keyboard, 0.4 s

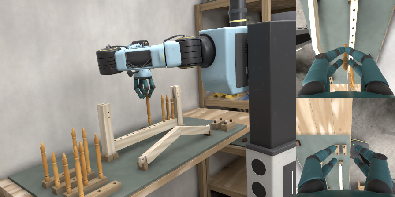R 488 174 1546, 0 100 0, 73 0 -69, 43, tips 19 -30 131, 19 30 131, -19 30 131, -19 -30 131. L -36 220 1305, 0 100 -1, -73 1 69, 0, tips 19 4 131, 19 -9 131, -19 -14 131, -19 14 131. Base. Camera 485, -1 18 98, 100 8 0

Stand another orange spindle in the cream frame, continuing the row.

R> d1 L> d35 f6 w75
